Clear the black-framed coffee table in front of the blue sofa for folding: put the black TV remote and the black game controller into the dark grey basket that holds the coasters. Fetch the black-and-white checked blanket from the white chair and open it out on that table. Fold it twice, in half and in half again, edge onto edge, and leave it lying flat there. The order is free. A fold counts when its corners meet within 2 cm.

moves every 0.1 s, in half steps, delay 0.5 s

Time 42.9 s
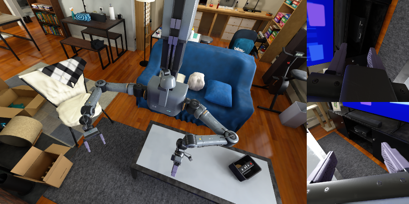C547 R409725349550531419415500447094e392700482 L540752309467553422521585548046e640707354

B520464428
B521462424
B522461422
B522460421
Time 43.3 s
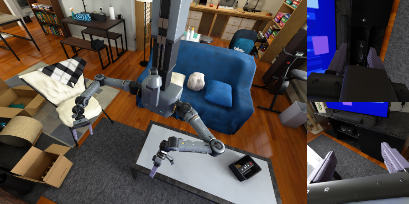C547 R377725373535531412407500463094e385700507 L499752310453553429529585544046e605707336

B522460420
B522460420
B522460421
B522461422
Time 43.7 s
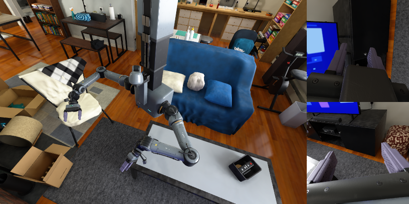C547 R343725411513531406401500486094e381700540 L447752322438553442538585536046e556707323

B521462424
B520464428
B519466432
B518468436
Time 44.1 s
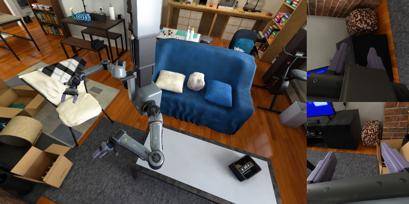C547 R317725460490531406401500511094e386700575 L396752347426553459546585525046e502707321

B517471442
B515474448
B513477454
B511481460
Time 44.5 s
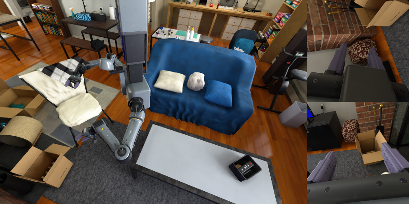C547 R305725509468531410406500533094e398700605 L356752381418553477551585514046e453707331

B510485468
B508488476
B505492484
B502496491
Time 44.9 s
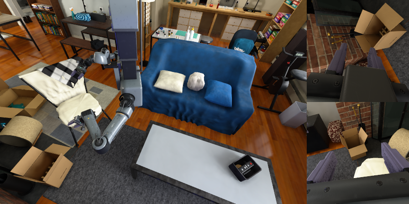C547 R303725549453531418413500550094e411700624 L331752414415553492553585505046e420707346

B503499495
B509501490
B518503479
B527504467
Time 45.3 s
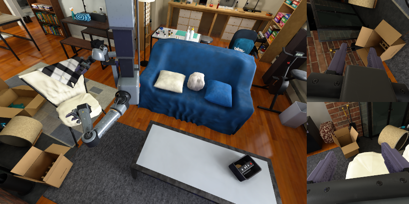C547 R304725563448531421417500555094e419700633 L323752427415553498553585502046e405707355

B535505457
B543505448
B550506440
B555506433
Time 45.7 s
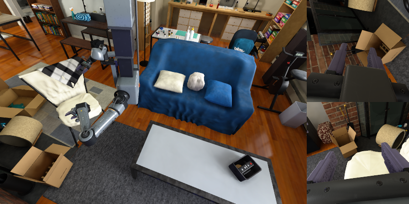C547 R304725568445531423419500558094e420700634 L317752431415553501553585499046e396707356

B558506428
B561506425
B562506424
B562506424
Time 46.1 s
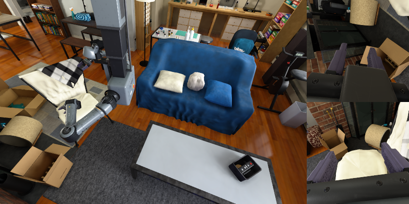C547 R299725592431531434431500572094e424700635 L287752455417553516552585490046e357707365

B560506426
B557506430
B553506436
B547506443
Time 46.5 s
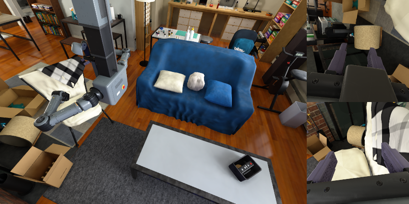C547 R298725620419531450447500585094e431700636 L259752488422553533549585479046e304707389

B540505450
B532504459
B524503470
B515502482
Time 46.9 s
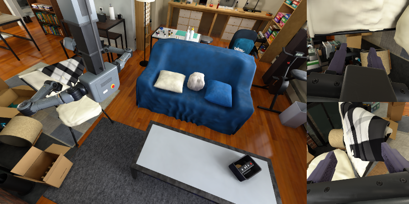C547 R304725649410531469467500594094e438700636 L237752529431553549543585469046e259707422

B506501492
hold
hold
hold
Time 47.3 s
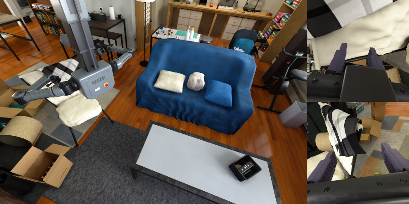C547 R311725665407531480479500598094e442700635 L229752555438553558539585464046e237707446

hold
hold
hold
R497504501500498500493 L504510505503500499500
